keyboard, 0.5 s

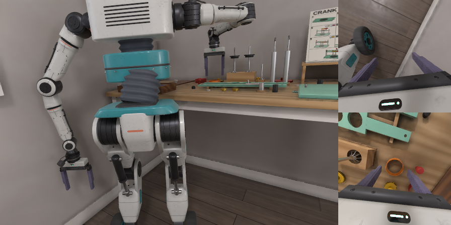R 298 99 1281, 0 100 -1, -90 0 44, 95. L -537 628 888, 0 100 0, -100 0 5, 128. Base. Camera 988, -2 26 97, 100 7 0

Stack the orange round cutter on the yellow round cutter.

R> d1 f4
